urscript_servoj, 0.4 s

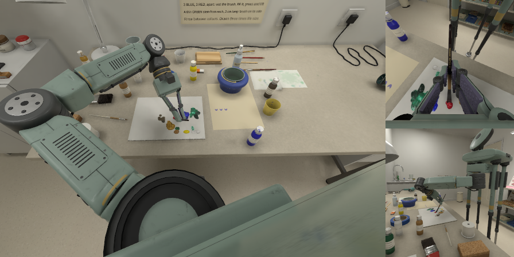R joints -42 96 94 99 39 105 110, 560 -99 85, -74 -12 -66, -16 99 0, 8. Torso joints 568. Base. Head -20 57. Camera 221 -24 534, 51 -19 -84, -34 -94 0
servoj([-0.7285, 1.6795, 1.6399, 1.7269, 0.6815, 1.8241, 1.9156])
rq_move(239)
set_torso([0.568])
set_base([0.000, 0.000, 0.0000])
set_head([-0.3514, 0.9979])

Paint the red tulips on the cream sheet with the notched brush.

servoj([-0.7298, 1.6766, 1.6388, 1.7118, 0.6853, 1.8375, 1.9252])
rq_move(255)
